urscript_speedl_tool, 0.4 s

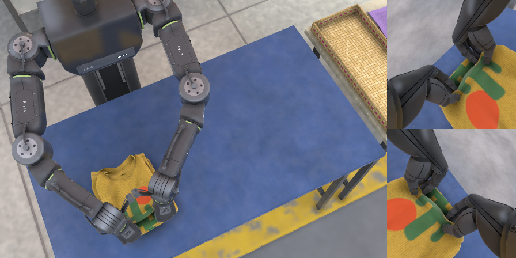R -254 1408 354, -23 86 47, 61 50 -61, 10, tips 13 25 105, 18 48 106, 3 48 105, -11 48 102, -23 49 91. L -174 1407 405, -29 86 42, -23 -49 84, 7, tips 13 -28 105, 18 -48 106, 4 -48 106, -11 -48 102, -24 -47 92. Base. Camera 2268, -4 90 44, 100 4 0

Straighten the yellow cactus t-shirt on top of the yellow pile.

speedl(in_tool([0.000, -0.004, -0.001, 0.00, 0.00, 0.00]), a=5) # right
rq_move(255) # right
set_thumb([0.001, 0.014, 0.002]) # right
set_index([0.001, -0.016, -0.003]) # right
set_middle([0.000, -0.016, 0.001]) # right
set_ring([0.000, -0.018, 0.000]) # right
set_little([0.000, -0.012, 0.000]) # right
speedl(in_tool([0.000, 0.002, 0.000, 0.00, 0.00, 0.00]), a=5) # left
rq_move(255) # left
set_thumb([-0.001, -0.018, -0.001]) # left
set_index([0.000, 0.015, -0.003]) # left
set_middle([0.000, 0.015, -0.001]) # left
set_ring([0.000, 0.017, 0.000]) # left
set_little([0.002, 0.014, 0.000]) # left
set_base([0.000, 0.000, 0.000])
